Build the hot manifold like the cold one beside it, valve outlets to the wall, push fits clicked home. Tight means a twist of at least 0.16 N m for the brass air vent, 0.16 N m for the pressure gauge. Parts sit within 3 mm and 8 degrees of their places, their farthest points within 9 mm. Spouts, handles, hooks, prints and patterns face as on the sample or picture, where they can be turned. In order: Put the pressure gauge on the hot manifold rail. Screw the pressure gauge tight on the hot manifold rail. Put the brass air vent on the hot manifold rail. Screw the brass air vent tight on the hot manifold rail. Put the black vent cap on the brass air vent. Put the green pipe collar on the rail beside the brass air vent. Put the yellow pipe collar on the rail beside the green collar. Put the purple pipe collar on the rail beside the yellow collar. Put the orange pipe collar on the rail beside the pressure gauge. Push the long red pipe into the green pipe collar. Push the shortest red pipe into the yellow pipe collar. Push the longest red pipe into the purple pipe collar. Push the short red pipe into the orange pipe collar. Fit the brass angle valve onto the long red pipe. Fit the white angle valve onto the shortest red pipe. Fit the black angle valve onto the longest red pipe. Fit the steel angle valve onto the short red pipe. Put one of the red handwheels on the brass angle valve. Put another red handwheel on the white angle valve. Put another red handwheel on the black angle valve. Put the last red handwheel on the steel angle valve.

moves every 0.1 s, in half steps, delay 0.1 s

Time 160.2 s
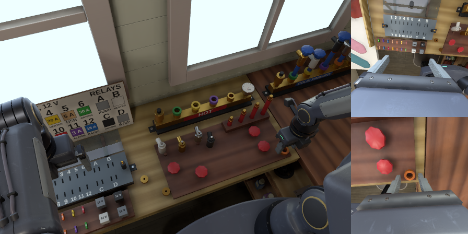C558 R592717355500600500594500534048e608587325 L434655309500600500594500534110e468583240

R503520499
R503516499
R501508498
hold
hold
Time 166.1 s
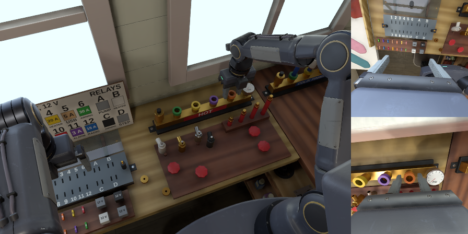C558 R550706404500600500594500534044e585602350 L434655309500600500594500534110e468583240

R523440477
R542438460
R557454444
R563470438
R559482443
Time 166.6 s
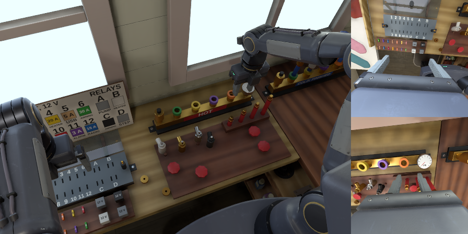C558 R558693396500600500594500534044e593593340 L434655309500600500594500534110e468583240

R546494455
R527504474
R513506488
R506504494
hold
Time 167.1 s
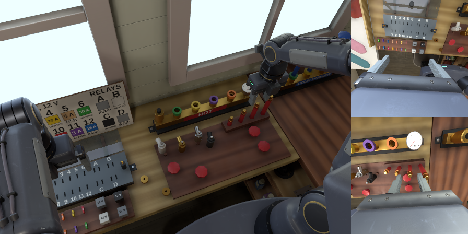C558 R568692387500600500594500534044e600588331 L434655309500600500594500534110e468583240

hold
hold
hold
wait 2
R501510498502500501485
R501520498
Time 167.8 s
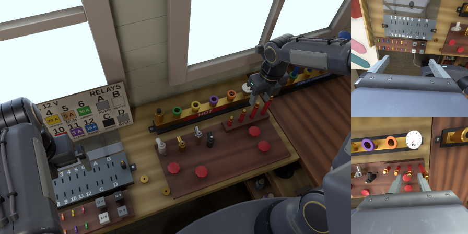C558 R568693387500600500594500534044e600588331 L434655309500600500594500534110e468583240

R501522498
R501518498
R503512499
R503504499
hold
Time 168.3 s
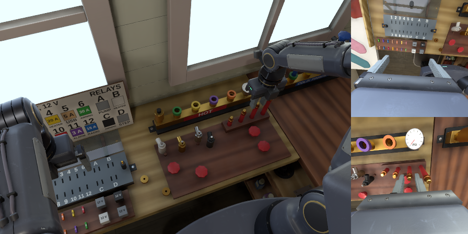C558 R569698387500600500594500534029e599590333 L434655309500600500594500534110e468583240

hold
hold
hold
R501498498500500500471
hold
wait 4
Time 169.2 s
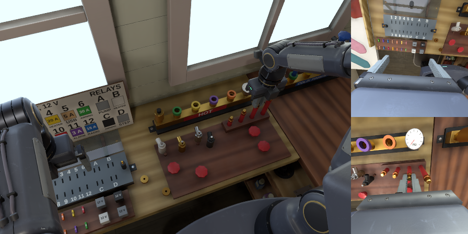C558 R569697387500600500594500534011e599590333 L434655309500600500594500534110e468583240

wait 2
R501490498
R501476498
R501450498
R501424498
R494406500
